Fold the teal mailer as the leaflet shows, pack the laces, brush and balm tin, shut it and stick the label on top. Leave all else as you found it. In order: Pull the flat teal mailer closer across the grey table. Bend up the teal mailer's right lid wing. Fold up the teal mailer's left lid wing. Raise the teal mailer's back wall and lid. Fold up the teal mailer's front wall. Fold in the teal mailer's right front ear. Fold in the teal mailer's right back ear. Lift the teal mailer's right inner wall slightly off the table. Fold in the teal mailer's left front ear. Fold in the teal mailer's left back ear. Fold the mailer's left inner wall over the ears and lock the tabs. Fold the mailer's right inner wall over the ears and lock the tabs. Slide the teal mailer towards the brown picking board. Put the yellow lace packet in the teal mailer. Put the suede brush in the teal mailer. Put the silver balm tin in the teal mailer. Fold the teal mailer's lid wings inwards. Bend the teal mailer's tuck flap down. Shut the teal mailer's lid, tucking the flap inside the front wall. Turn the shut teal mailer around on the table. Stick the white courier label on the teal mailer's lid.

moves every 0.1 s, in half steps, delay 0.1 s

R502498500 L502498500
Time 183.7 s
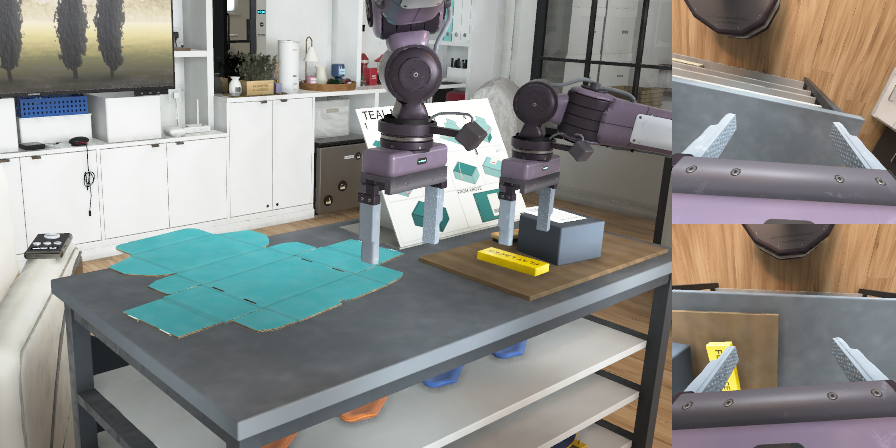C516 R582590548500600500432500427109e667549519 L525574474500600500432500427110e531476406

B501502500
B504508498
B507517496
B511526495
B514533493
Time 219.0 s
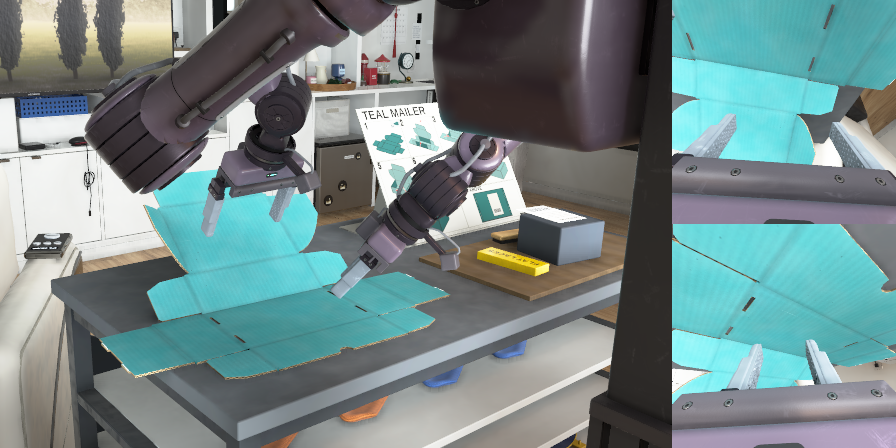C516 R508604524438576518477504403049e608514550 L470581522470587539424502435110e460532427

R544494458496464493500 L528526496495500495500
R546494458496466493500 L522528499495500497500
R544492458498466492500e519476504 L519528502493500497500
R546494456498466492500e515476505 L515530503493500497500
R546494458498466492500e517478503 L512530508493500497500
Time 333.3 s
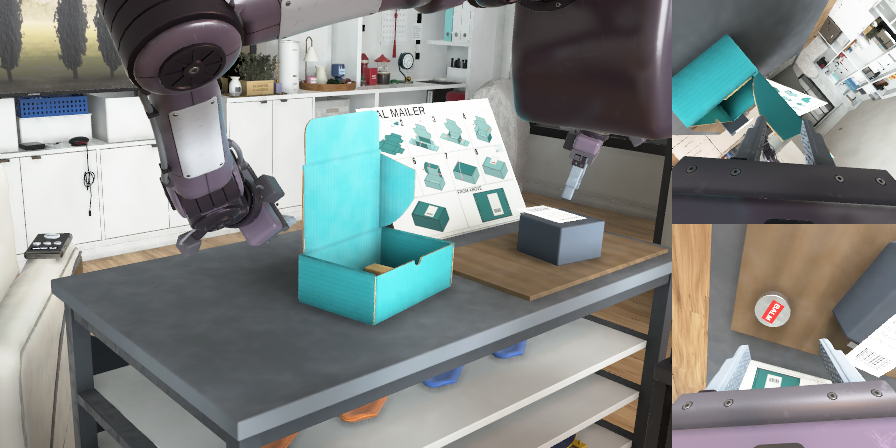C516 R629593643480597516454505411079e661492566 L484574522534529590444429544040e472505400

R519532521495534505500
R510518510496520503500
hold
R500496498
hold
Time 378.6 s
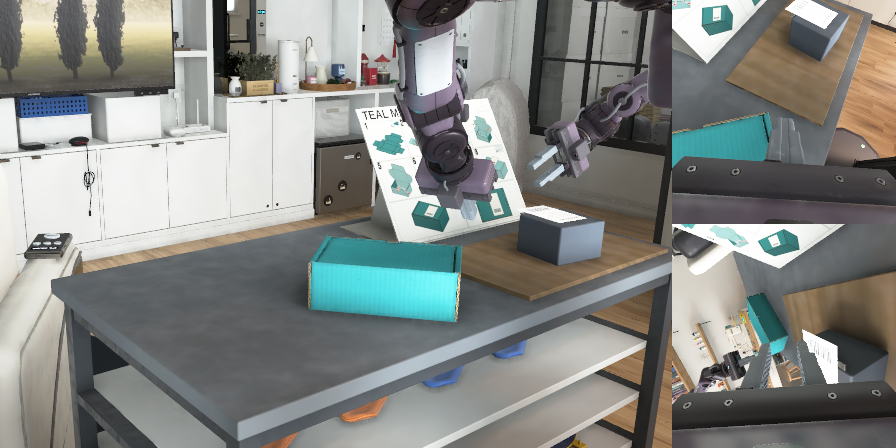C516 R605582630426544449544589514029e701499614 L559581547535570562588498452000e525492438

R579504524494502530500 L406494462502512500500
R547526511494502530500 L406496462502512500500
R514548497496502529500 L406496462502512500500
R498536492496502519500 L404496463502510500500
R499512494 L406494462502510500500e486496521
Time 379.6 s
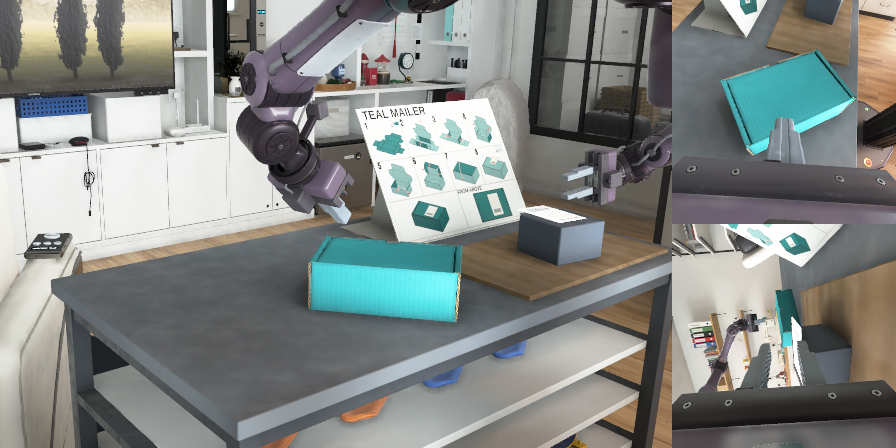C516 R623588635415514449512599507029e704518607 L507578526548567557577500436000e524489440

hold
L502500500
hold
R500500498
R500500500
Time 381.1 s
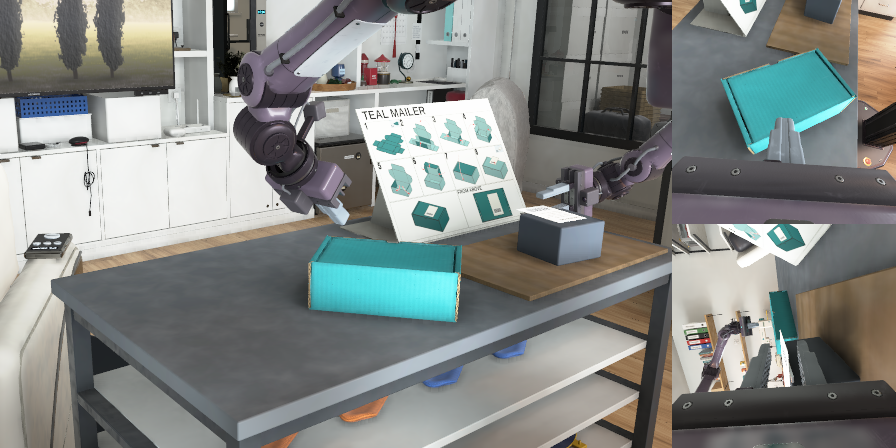C516 R608596626415514449512599508029e696524606 L507578526548567557576500436000e524489440

R497498496
hold
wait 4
R504498499
hold
hold
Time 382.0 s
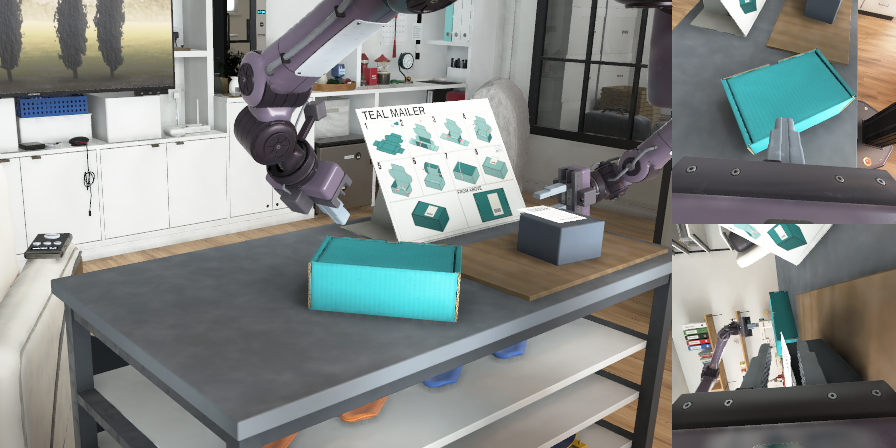C516 R607596626415514449512599508029e696523606 L507578526548567557576500436000e524489440

hold
R502498498500500500470
hold
hold
hold
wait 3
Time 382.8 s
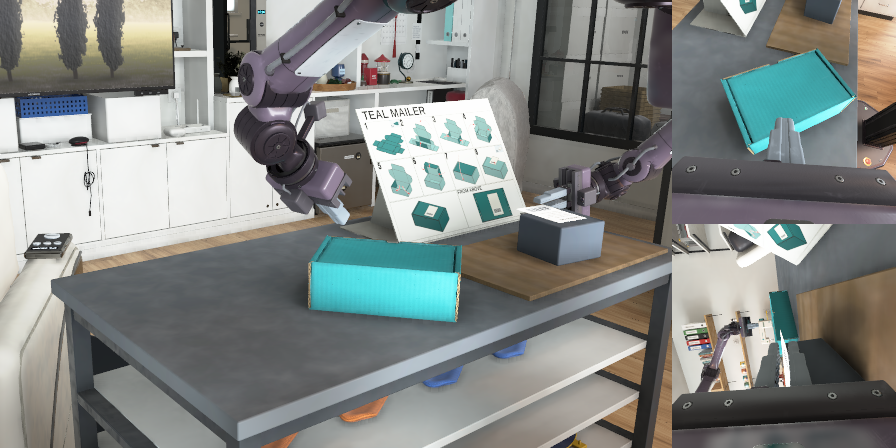C516 R607596625415514449512599508010e696523606 L507578526548567557576500436000e524489440

hold
R500494500
R498484502
R496470509
R493454516
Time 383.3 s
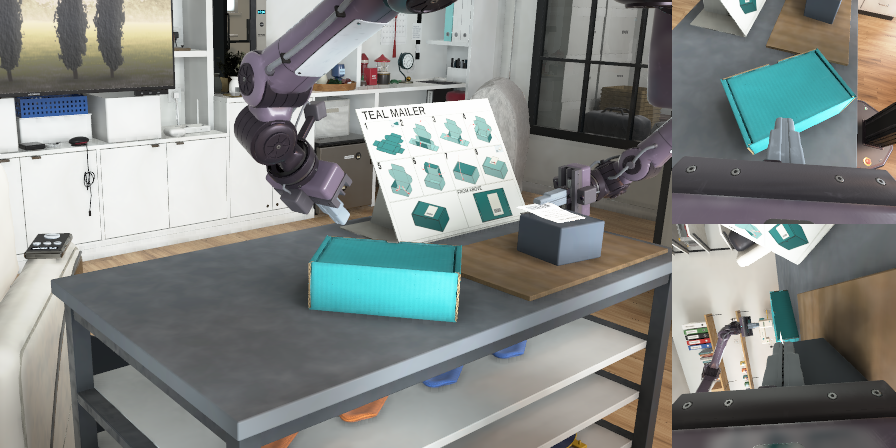C516 R607594626415514449512599508000e697522607 L507578526548567557576500436000e524489440

R488438521
R486428523
R474440501500504500500
R451470463500512500500
R436492436500516500500
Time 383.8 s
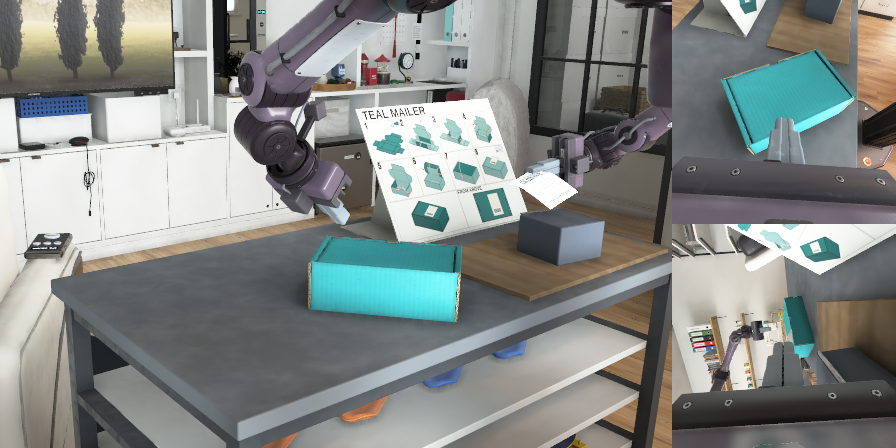C516 R602579630415514450512599508000e701513610 L507578526548567557576500436000e524489440

R430496429500518502500
R430498429500520502500e495512497
R432498428500520500500
R432498430500518500500
R432500430500518500500
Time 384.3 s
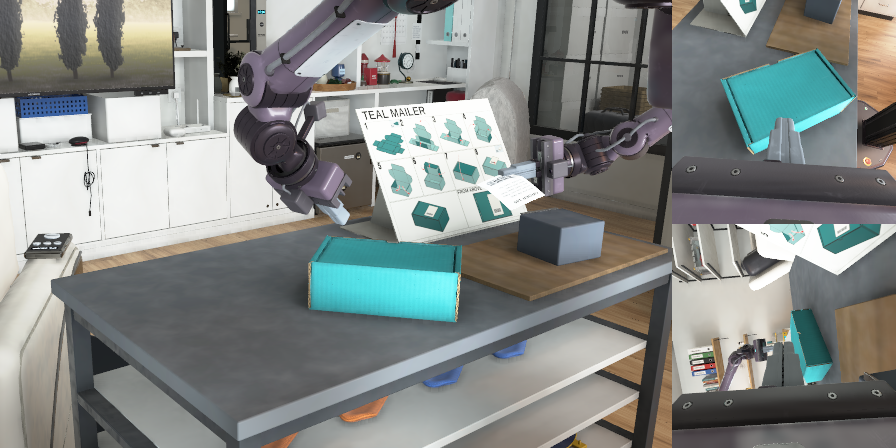C516 R585578613408514464513599506000e702515609 L507578526548567557576500436000e524489440

R432498430500520500500
R432498430500520500500
R432498430500518500500
R433498432500518500500
R435498432500520500500e443544481
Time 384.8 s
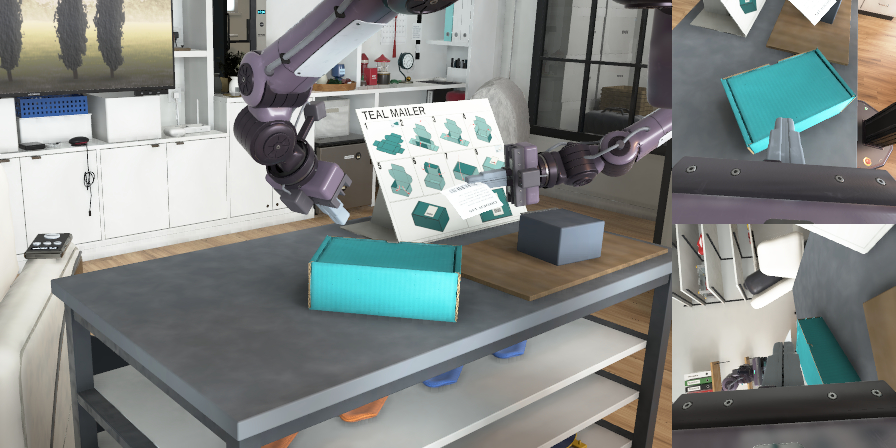C516 R563578592403514482514599503000e694525606 L507578526548567557576500436000e524489440

R435498432500520500500
R434498430500518500500
R434498430500518500500
R435498432500520500500
R437498431500520500500
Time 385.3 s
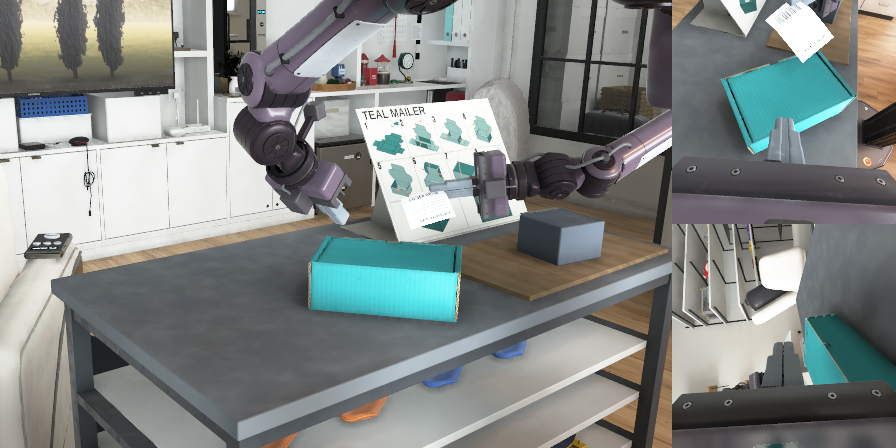C516 R544578573401514500514599500000e678538598 L507578526548567557576500436000e524489440

R436498430500518500500e419538433
R434498430500518500500e415532426
R452496447500516500500e434522436 L504498499
R481498475e469510468
hold
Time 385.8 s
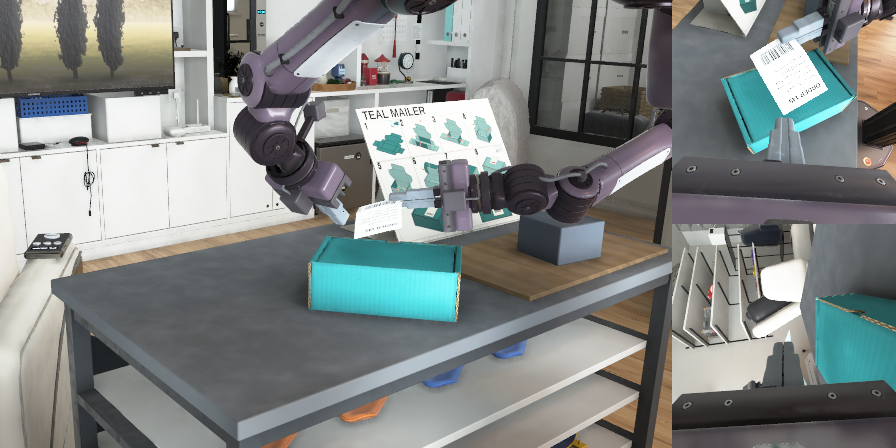C516 R526578555402514517514599497000e658548580 L507578526548567557576500436000e524489440

hold
hold
hold
R500520498
R498538500 L509502502
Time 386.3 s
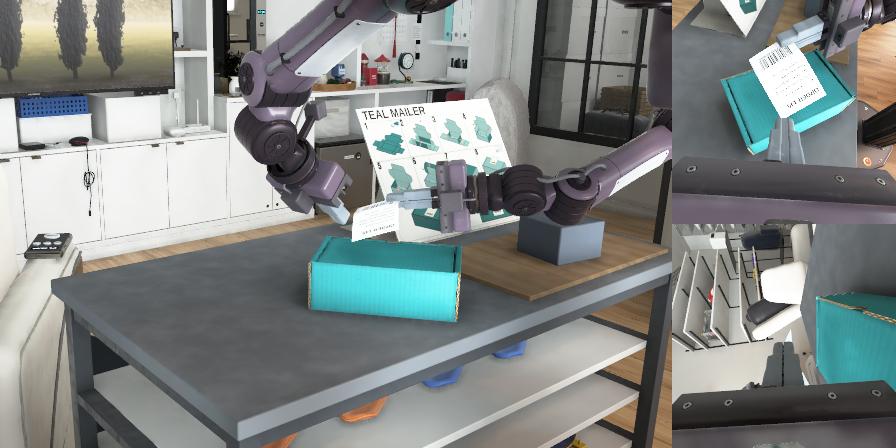C516 R526578555403514517514599497000e657549579 L507578526548567557576500436000e524489440

R502532502 L536516525
R504514499 L564536550
R504510501 L564558550
R502510502 L549572539
R502508500 L526560519
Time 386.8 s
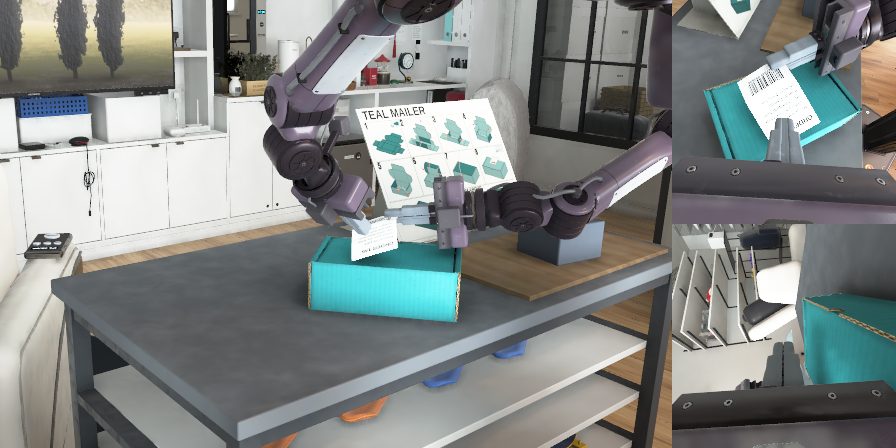C516 R525585555403514517514599497000e656550576 L517586534548567556576499435000e523492444

L509536504
L502516498
L503510493498500500500
R499492506500502502500
hold
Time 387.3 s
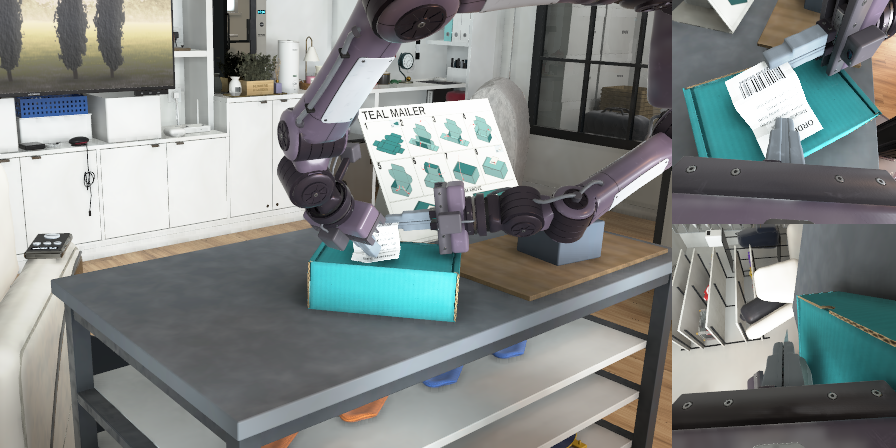C516 R525587554403515516515599498000e656550575 L520595538548566558576500435000e521496449

R499492506500502502513
hold
hold
hold
hold
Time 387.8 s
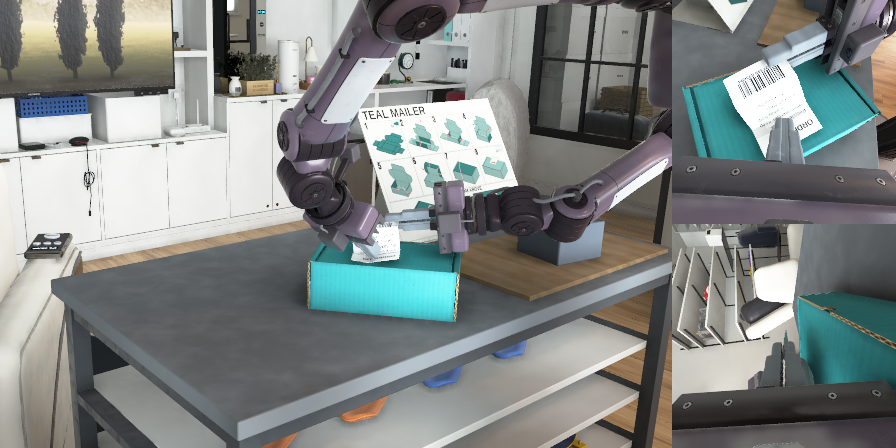C516 R525586555403515517515599498009e656550576 L520596537549566557576499436000e521496449

hold
R508498498 L504500497
R531498493 L502504498
R557498490 L502508498
R575492488
